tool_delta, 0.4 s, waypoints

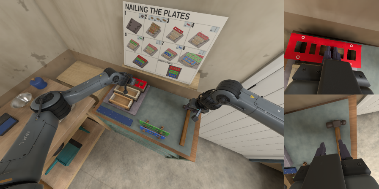R 315 587 256, 2 97 22, 92 7 -40, 45. L -71 623 524, 26 77 58, 91 0 -41, 10. Base. Head 8 58. Camera 729, 0 85 53, 100 0 0

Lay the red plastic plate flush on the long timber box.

R515531567496500501500 L500500500500500500490 B500500500
